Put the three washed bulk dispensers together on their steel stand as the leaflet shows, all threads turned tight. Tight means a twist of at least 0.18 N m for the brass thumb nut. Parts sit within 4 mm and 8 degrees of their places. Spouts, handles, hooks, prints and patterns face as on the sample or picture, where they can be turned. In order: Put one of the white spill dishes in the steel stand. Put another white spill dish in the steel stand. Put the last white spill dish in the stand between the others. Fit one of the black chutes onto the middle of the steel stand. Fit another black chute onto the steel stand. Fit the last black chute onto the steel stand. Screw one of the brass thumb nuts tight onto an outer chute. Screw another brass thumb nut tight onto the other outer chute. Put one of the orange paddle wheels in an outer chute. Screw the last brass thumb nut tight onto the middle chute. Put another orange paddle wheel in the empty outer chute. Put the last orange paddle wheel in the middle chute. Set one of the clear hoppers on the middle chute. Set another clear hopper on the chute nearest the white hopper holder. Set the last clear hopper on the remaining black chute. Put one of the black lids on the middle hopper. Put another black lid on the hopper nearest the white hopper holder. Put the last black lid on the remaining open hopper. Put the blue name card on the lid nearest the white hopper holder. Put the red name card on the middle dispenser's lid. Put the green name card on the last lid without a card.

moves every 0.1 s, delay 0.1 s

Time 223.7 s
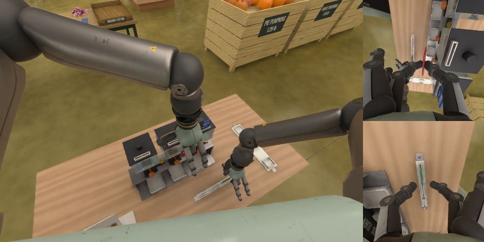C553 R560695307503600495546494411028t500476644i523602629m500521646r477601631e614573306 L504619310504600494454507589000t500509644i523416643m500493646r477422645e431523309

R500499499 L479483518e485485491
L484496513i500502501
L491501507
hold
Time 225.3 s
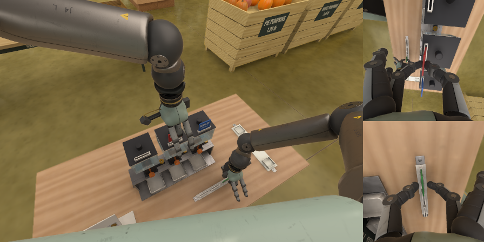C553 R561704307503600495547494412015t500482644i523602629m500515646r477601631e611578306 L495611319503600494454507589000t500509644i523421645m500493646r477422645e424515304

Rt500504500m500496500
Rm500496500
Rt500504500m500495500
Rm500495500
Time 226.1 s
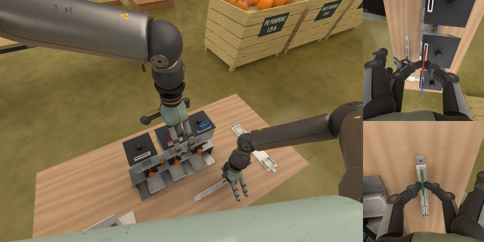C553 R560704308503600495547494412001t500488645i523602629m500507647r477601631e611578306 L495611319503600494454507589000t500509644i523421645m500493646r477422645e424515304

Rt500510495i500494505m500482490r500496504
Rt500511494i500494505m500482490r500493505
R499498499t500511495i500494505m500483491r500492506
R499489499i500494505r500494505
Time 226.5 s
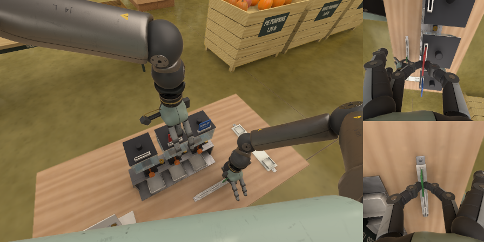C553 R561704308503600495547494412000t500489644i523598633m500505646r477597634e611578306 L495611319503600494454507589000t500509644i523421645m500493646r477422645e424515304

R498479499i500493505r500493504
R493472498i500493505r500493504
R487468498i500493504r500494504
R476472499i500493504r500493504
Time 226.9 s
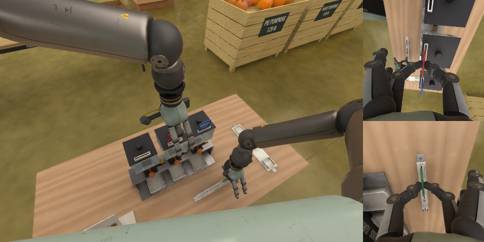C553 R559696307503600495547494412000t500489644i523591638m500505646r477588640e613574306 L495611319503600494454507589000t500509644i523421645m500493646r477422645e424515304

R466479500i500493504r500493503e475495521
R466485499i500493504r500497502
R473490499i500494503r500497501 L498500499
R485495498499501500500r500497501
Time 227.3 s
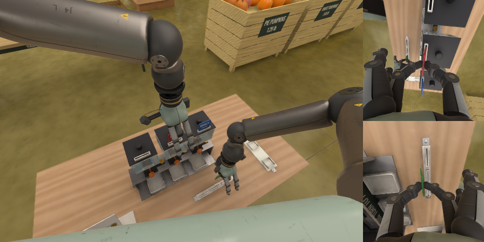C553 R547686307503600495547494412000t500489644i523583643m500505646r477581644e606572313 L495612319503600494454507589000t500509644i523421645m500493646r477422645e424515304

R495498498r500498501
R500499499500500500500i500498501r500498501
hold
hold
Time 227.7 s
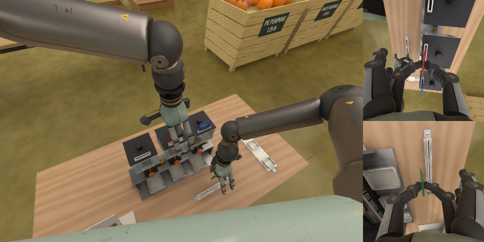C553 R543685307503600494546493412000t500489644i523579645m500505646r477580645e603572315 L495612319503600494454507589000t500509644i523421645m500493646r477422645e424515304

L498504501496501498500
L497509503492501495500
L497511502493500496500
L498510500
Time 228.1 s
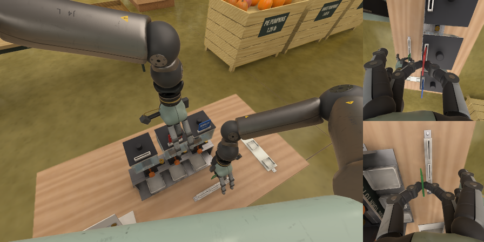C553 R543685307503600494546493412000t500489644i523578645m500505646r477578645e602572315 L495613320506599488455514589000t500509644i523421645m500493646r477422645e422518305

L500508498
L500505498
L500502498
hold
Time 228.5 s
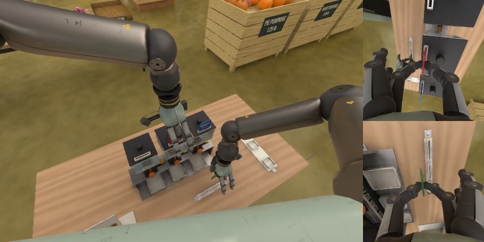C553 R543685307503600494546493412000t500489644i523578645m500505646r477578645e603572315 L495617320507599485455516588000t500509644i523421645m500493646r477422645e422521306

L499500499
hold
Lt500491496m500514494
Lt500496499m500505498
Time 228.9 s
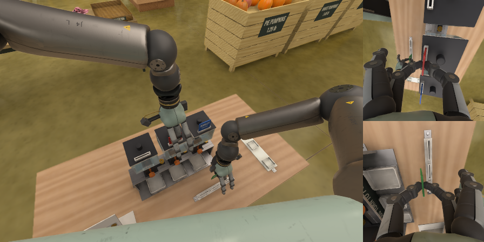C553 R543685307503600494546493412000t500489644i523578645m500505646r477578645e603572315 L495618320507599485455516588000t500509644i523421645m500493646r477422645e422521306

Lt500501500m500499500
hold
Lt500501500
Lt500501500m500500499
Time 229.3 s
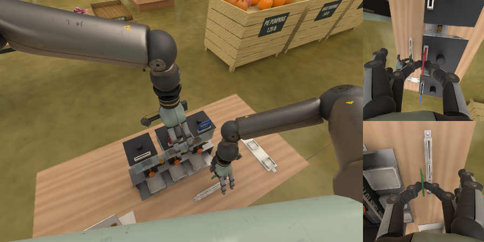C553 R543685307503600494546493412000t500489644i523578645m500505646r477578645e603572315 L495618320507599485455516588001t500510645i523421645m500491647r477422645e422521306

Lt500503500m500498500
Lt500506500i500493496m500494500r500493497
Lt500506500i500487492r500484491
Lt500504500i500486492r500483491
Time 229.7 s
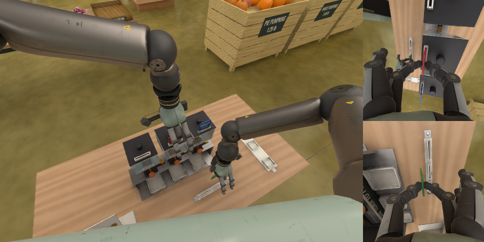C553 R543685307503600494546493412000t500489644i523578645m500505646r477578645e603572315 L495618320507599485455516588006t500513645i523420644m500489646r477422645e422521306

Li500487491r500485490
Li500488491r500489492
hold
Li500494495r500496497
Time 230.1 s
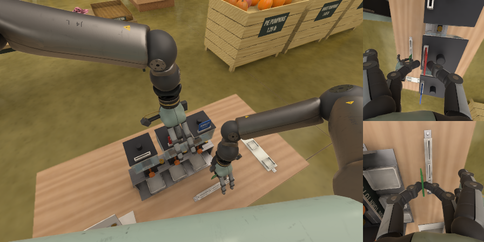C553 R543685307503600494546493412000t500489644i523578645m500505646r477578645e603572315 L495618320507599485455516588014t500516645i523404635m500485646r477404635e422521306

Li500497497r500496496
Lr500496496
L499499498r500497497
L500499497
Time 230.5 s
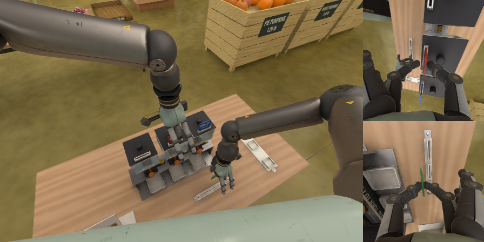C553 R543685307503600494546493412000t500489644i523578645m500505646r477578645e603572315 L495618320507599485455516588014t500516645i523398630m500485646r477400631e422521306

L500499496
hold
L500500497
hold
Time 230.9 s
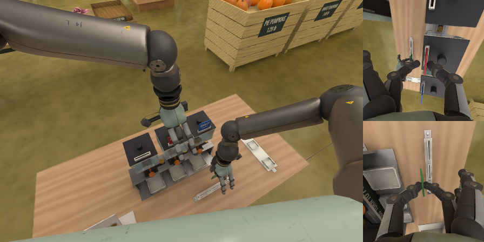C553 R543685307503600494546493412000t500489644i523578645m500505646r477578645e603572315 L495618319507599486455516588014t500516645i523398629m500485646r477398629e422521306

hold
L499499498
L498499499
L498499501
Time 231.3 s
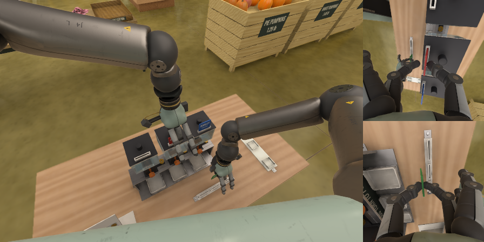C553 R543685307503600494546493412000t500489644i523578645m500505646r477578645e603572315 L495618319507599485455516588014t500516645i523398629m500485646r477398629e422522306

hold
hold
hold
R489488497 L499488498t500504500m500496500
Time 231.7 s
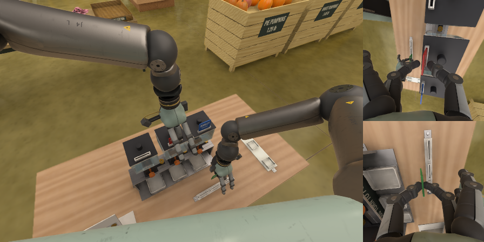C553 R543685307503600494546493412000t500489644i523578645m500505646r477578645e603572315 L495618319507599485455516588014t500516645i523398629m500485646r477398629e422522306

R478476496 L497477498t500507500m500493500
R469465493t500511495m500484492 L490476497t500510500m500490500
R465459488 L481481494
R462455486e463474521 L467490492e472492487
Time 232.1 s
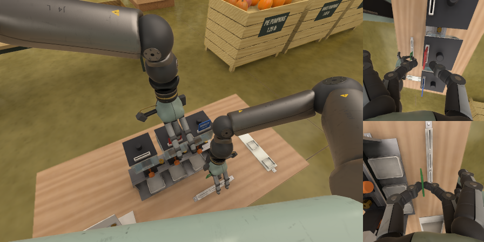C553 R533674305503600495546494412000t500489644i523578645m500505646r477578645e597569318 L492610319507599486455516588027t500523645i523398629m500478646r477398629e420518304

R462454486e455463521 L455500489
R462453487e453454519 L448507488
R463454487e455455511 L445512487
R462455489e455451505 L445514486
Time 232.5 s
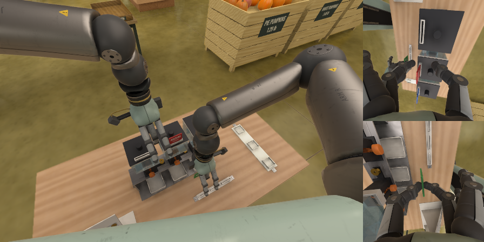C553 R518654300503600495546494412000t500489644i523578645m500505646r477578645e579554327 L473610315508599486455516588034t500527645i523398629m500475646r477398629e405516297

R462455491e457454499 L446516486
R461455494500500500500 L446517487
R460456496e466462492 L447518487
R458458499e466459488 L451517488
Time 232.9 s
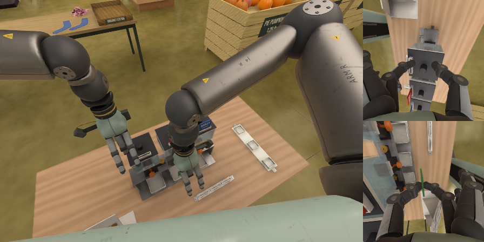C553 R501634296503600495546494411000t500489644i523578645m500505646r477578645e561534328 L449618309508599486455516588034t500527645i523398629m500475646r477398629e385521286

R457459503e469466487 L456516489
R456460506e472475488 L465512491
R457463509 L476508493
R460471512 L489504497
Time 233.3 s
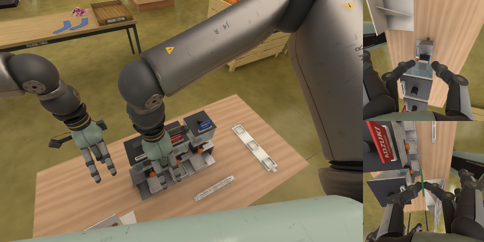C553 R481616298503600495546494411000t500489644i523578645m500505646r477578645e547519322 L432624305508599486455516588034t500527645i523398629m500475646r477398629e373528273

R464479514e472485486 L498501499
R473493513e476486486
R483504510e483495492
R493505504
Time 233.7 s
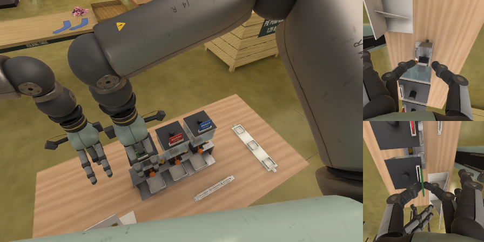C553 R467610304504600494546493411000t500489644i523578645m500505646r477578645e536512316 L429625305508599486455516588034t500527645i523398629m500475646r477398629e371529271

hold
R502500499
hold
hold
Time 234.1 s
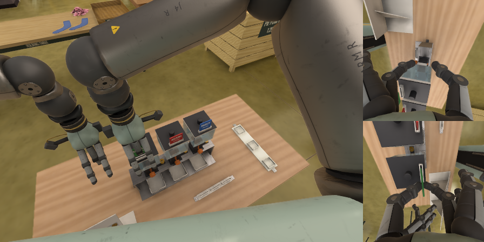C553 R465611305503600495546494411000t500489644i523578645m500505646r477578645e533512316 L430625305507599486455516588034t500527645i523398629m500475646r477398629e371529271

hold
L502499499
R502500498
hold
R503499499
hold
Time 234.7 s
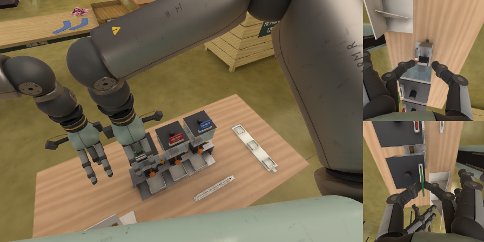C553 R466611304503600495546494411000t500489644i523578645m500505646r477578645e534512316 L430625305507599486455516588034t500527645i523398629m500475646r477398629e371529271

hold
R501504502496500499500
R501509504493501499500
R501511503495501499500
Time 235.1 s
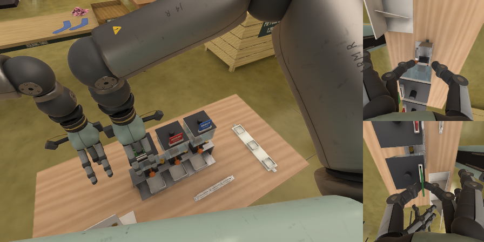C553 R466612305504600492546492412000t500489644i523578645m500505646r477578645e534513316 L430625305507599486455516588034t500527645i523398629m500475646r477398629e371529272

R502510501
R502508498
R501505497
R501502498
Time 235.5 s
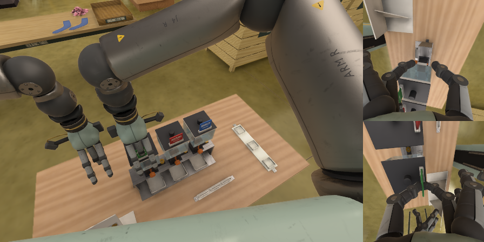C553 R466616306505599488545487412000t500489644i523578645m500505646r477578645e533517318 L430625305507599486455516588034t500527645i523398629m500475646r477398629e371528271

hold
R502500500
hold
hold
